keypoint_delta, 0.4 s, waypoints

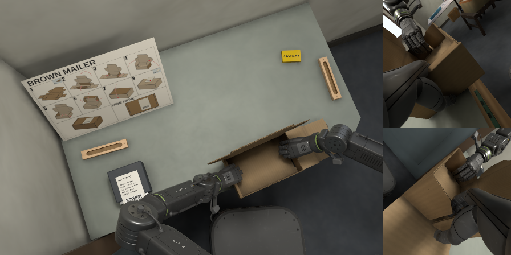R 352 1294 165, -8 98 19, -93 -1 -36, 35, tips 13 15 104, 17 63 106, 3 63 105, -10 63 102, -23 65 92. L 151 1325 66, 10 99 6, -91 12 -39, 7, tips 12 -30 103, 18 -49 104, 4 -50 104, -11 -51 101, -24 -51 92. Base. Camera 2092, 1 98 19, 100 -1 0

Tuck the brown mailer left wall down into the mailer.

R501533500502500503494499499t500500500i500500500m500500500r500500500l500500500 L492499498526498507513496501t502489497i500502499m500501500r500500500l501500500 B500500500
